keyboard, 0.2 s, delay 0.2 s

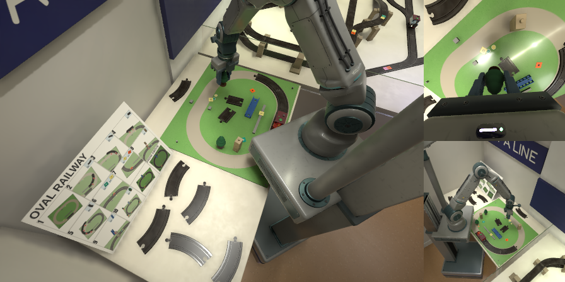R 64 666 710, -1 100 1, 80 0 59, 40. Base. Camera 1617, 2 86 51, 100 -2 0

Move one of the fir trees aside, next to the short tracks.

> a11 f22 s46 x6
